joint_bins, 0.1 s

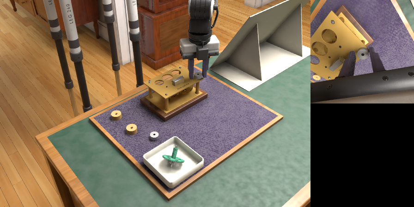R joints -51 92 88 98 88 92 158, 765 18 111, 0 0 -100, 42 91 0, 32. Torso joints 607. Base. Camera 1427 -560 697, -66 41 -63, 56 83 -4

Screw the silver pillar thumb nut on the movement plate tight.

128 128 128 128 128 128 128 89 128 128 128 128
